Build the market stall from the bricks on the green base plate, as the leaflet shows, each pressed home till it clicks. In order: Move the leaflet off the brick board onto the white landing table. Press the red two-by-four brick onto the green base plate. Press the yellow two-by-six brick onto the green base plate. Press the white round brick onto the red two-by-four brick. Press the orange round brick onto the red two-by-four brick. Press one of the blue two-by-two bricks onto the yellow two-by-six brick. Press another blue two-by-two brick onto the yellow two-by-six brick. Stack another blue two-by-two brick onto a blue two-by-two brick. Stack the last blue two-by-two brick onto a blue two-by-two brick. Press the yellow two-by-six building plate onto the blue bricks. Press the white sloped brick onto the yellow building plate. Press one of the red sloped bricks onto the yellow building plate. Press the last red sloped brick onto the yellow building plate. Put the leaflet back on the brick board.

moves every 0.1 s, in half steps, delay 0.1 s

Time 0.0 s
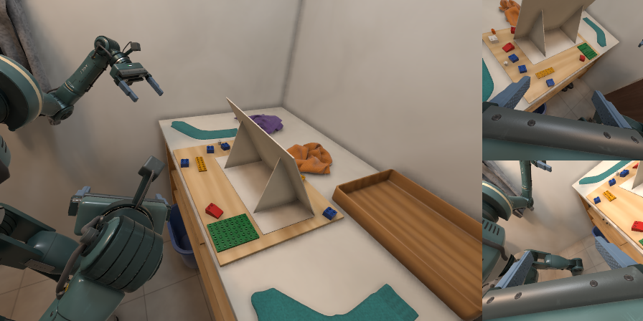C534 R448578330456542580589535530110e429596240 L422573445570561462459490409110e332591450

hold
R489516501500498500500
R471540498500496500500
R454566497500494500500
R446582498500492500500
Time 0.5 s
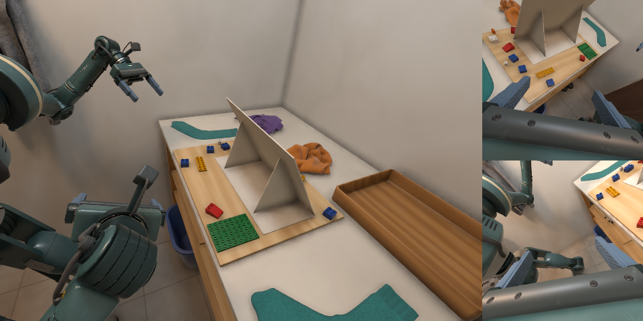C534 R444584330455542579588535532110e427598239 L422573445570561462459490409110e332591450

R439590498500492500500
R437590497500492500500
R436592497500492500500
R439592498500492500500
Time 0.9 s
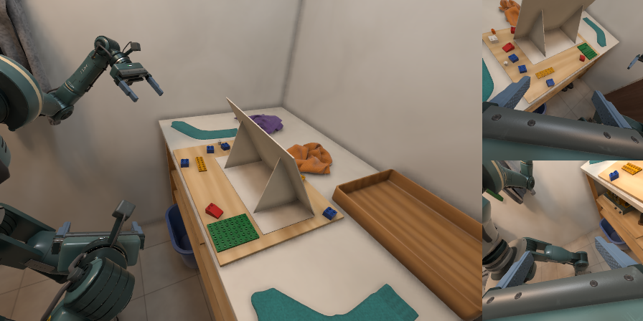C534 R431604329450542576586535537110e414606234 L422573445570561462459490409110e332591450

R437592497498490499500
R437592497498490499500
R437592497500492500500
R437592497500492500500
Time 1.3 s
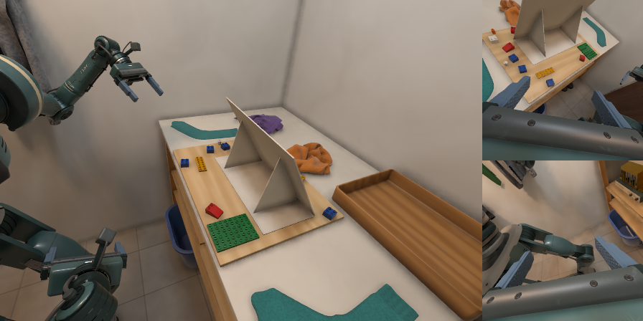C534 R416624329445542572583535543110e403611231 L422573445570561462459490409110e332591450

R439590498500492500500
R441586499500492500500
R446578498498492499500
R456566498498494499500
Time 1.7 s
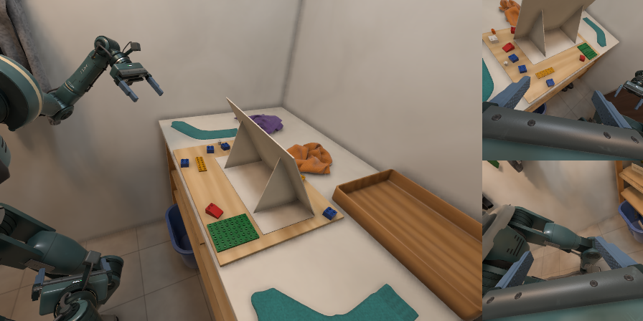C534 R403644328441542569580535548110e393614230 L422573445570561462459490409110e332591450

R471544498
R490516499500498500500e488506504
R498502499
hold
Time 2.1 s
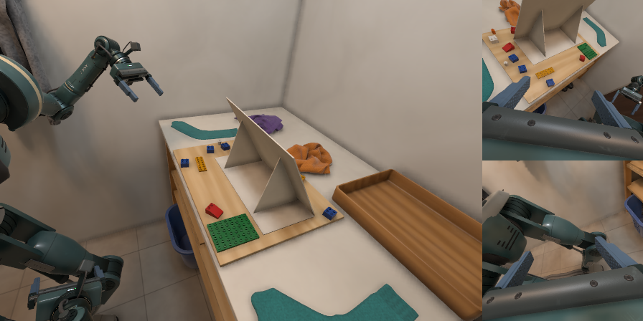C534 R398651328439542567579535550110e388616231 L422573445570561462459490409110e332591450

hold
R502494501 L500496500
R502482501e502482501 L500484500e500482500
R500468500e500464500 L500466500e500466500
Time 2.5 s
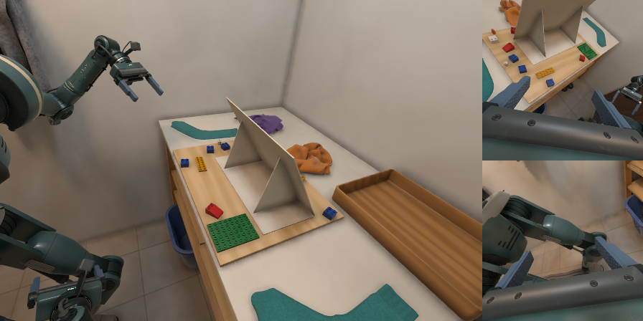C534 R398650328439542567579535550110e388616231 L422572445570561462460490409110e332590450

R500456500e500456500 L500454500e502456501
R500446500e501456498 L500446500e502450505
R500450500e501458498 L500450500e501454504
R500458500e501460498 L500460500e500460500
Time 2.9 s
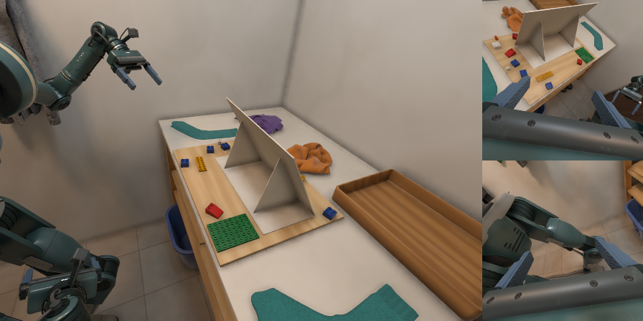C534 R398640328439542567579535550110e388608231 L422561445570561463459490409110e332581451

R500464500e500460500 L500464500e501464498
R500462500e500460500 L500462500e499460497
R500462500e499460502 L500462500e498460499
R500470500e499462504 L500470500e498466495
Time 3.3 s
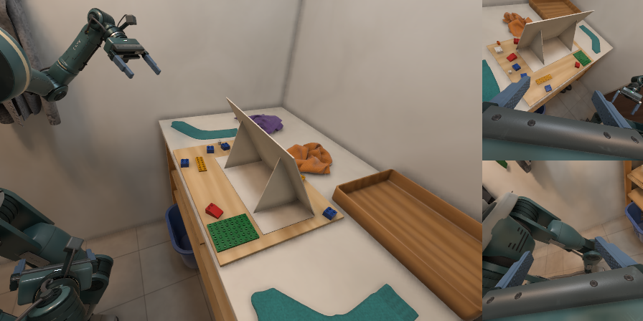C534 R398631328439542567579535550110e389598230 L422553445570561462459490409110e332572451

R500484500e499474504 L500484500e498480495
hold
hold
hold
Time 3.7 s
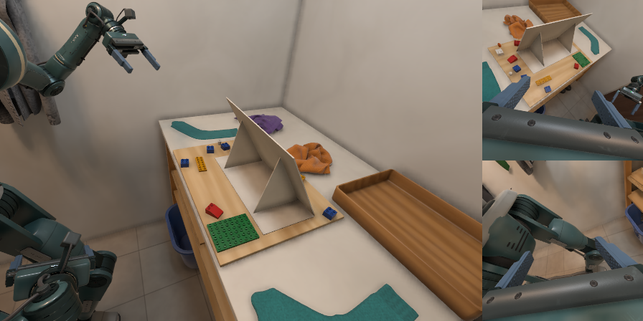C534 R398628328439542567579535550110e388593231 L422550445570561462459490409110e332567450

hold
L500498500 B502500499
B510501493
B523502484
B537502474
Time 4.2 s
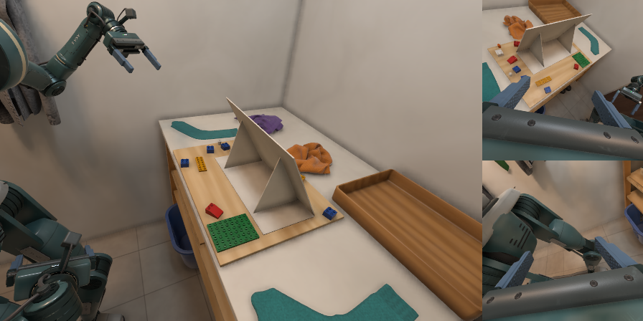C534 R399628328440542568580535550110e389593231 L424549445570561462459491409110e334567451

B549502467
B556503462
B560503459
B558503459
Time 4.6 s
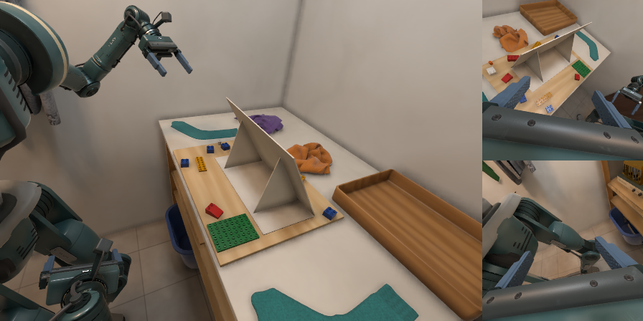C534 R419628328446542573584535542110e399593232 L455549441565561456450490414110e365567456

B553503463
B546502468
B534502476
B520501486
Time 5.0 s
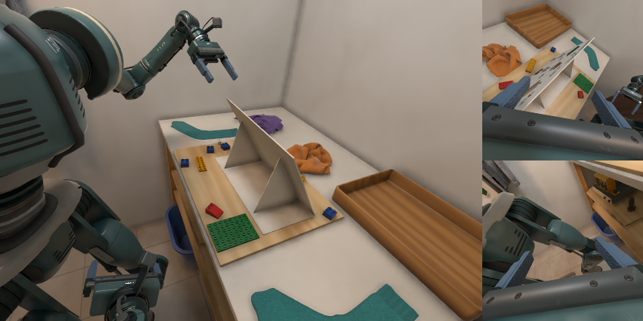C534 R442628325455542579588535532110e411593232 L491550433560561448441490420110e403567459

hold
hold
hold
hold
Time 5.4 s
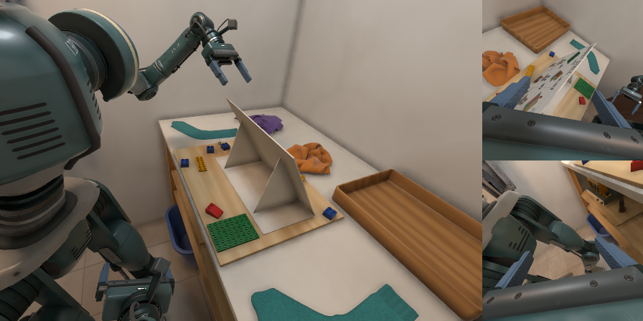C534 R447628324457542580589535530110e414593232 L498549431558561447439490422110e412567458

hold
hold
hold
E504502
E524514
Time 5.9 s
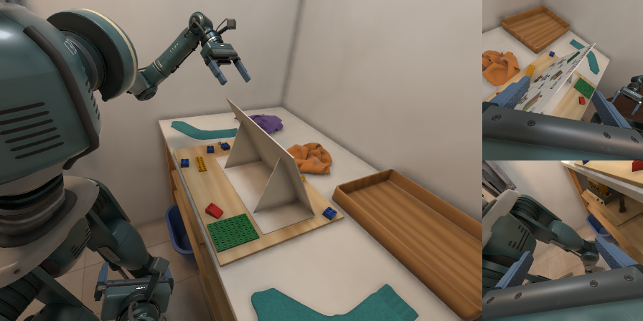C534 R446628324457542580589535530110e414593232 L498549431559561447439490421110e411567458

E555533
E587552
E607563
E610565
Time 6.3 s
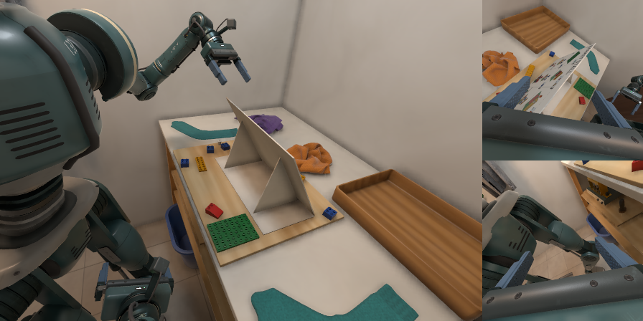C534 R446628324457542580589535530110e414593232 L498549431559561447439490421110e411567458

E593555
E560536
hold
hold
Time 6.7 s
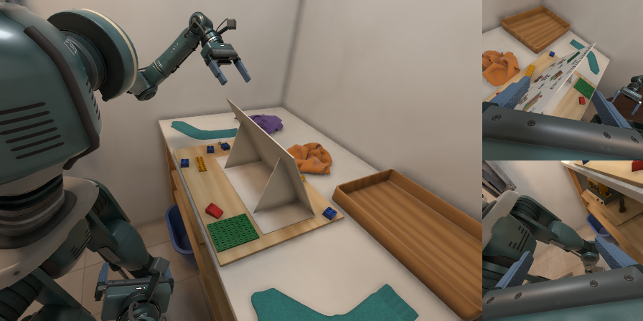C534 R446628324457542580589535530110e414593232 L498549431559561447439490421110e411567458

hold
hold
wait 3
L501500499
L503496494499504499500
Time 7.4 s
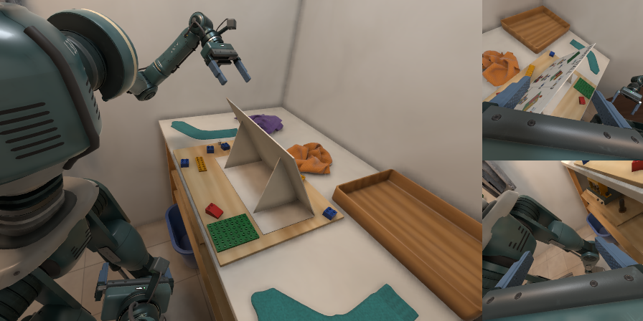C534 R446628324457542580589535530110e414593232 L498549431559561447439490421110e411567458

L505492486497508494500
L509490478497510492500
L511486473495514490500
L513480465492518488500
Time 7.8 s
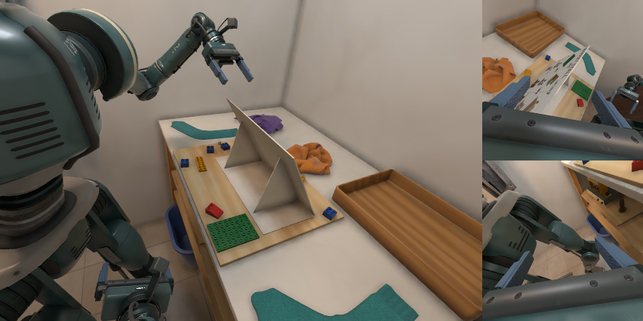C534 R446628324457542580589535530110e414593232 L500548427558557442434492426110e413567458

L512476460489522485500
L515470454488524481500e519494503
L516466450486524479500e520490505
L516460447485526478500e523490505
